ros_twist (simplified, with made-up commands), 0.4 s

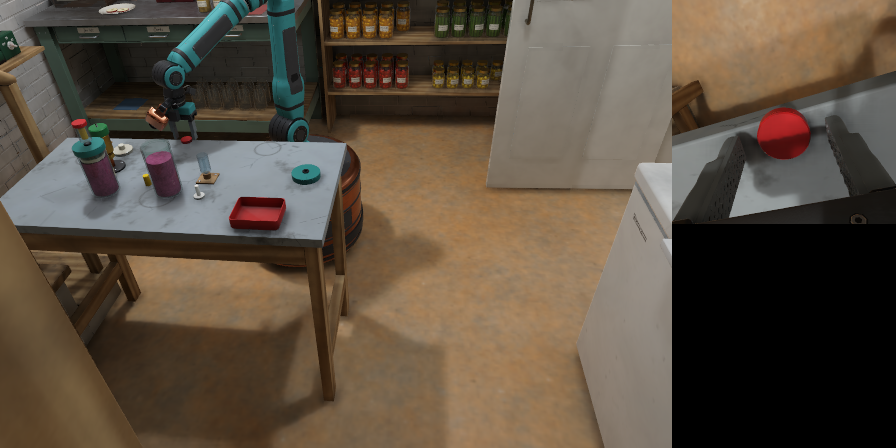R 435 -299 824, 0 0 -100, 14 99 0, 62. Base. Camera 2006 409 1674, -78 -9 -62, -7 100 -6

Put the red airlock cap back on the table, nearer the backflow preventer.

twist: {linear: {x: 0.000, y: 0.000, z: -0.006}, angular: {x: 0.00, y: 0.00, z: 0.00}}
gripper: {position: 0.036}
cmd_vel: {linear: {x: 0.000, y: 0.000}, angular: {z: 0.000}}
